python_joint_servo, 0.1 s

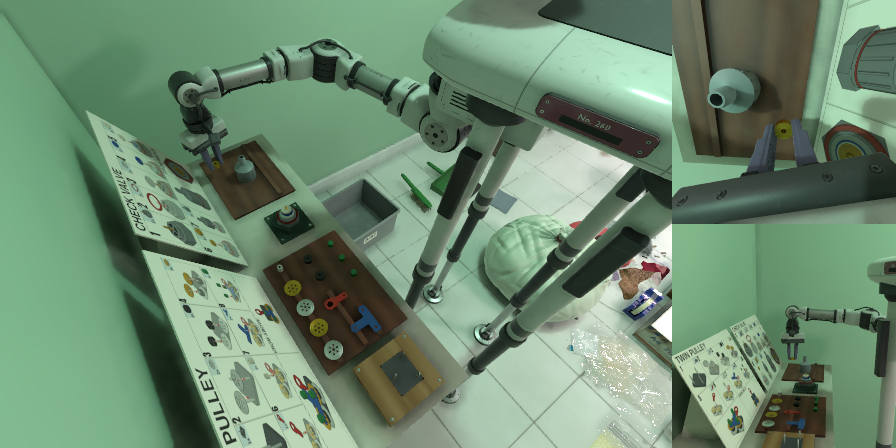R joints -1 97 -88 75 -83 93 -108, 714 381 69, -1 1 -100, -8 100 1, 21. Torso joints 564. Base. Camera -26 678 744, 41 -44 -80, -74 -68 -1
arm.servo_j([-0.012, 1.686, -1.537, 1.313, -1.453, 1.628, -1.888])
arm.gripper.move(0.021)
torso.move(0.564)
base.move(0.000, 0.000, 0.000)

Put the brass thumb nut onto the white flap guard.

arm.servo_j([0.030, 1.716, -1.492, 1.477, -1.418, 1.660, -2.020])
arm.gripper.move(0.001)
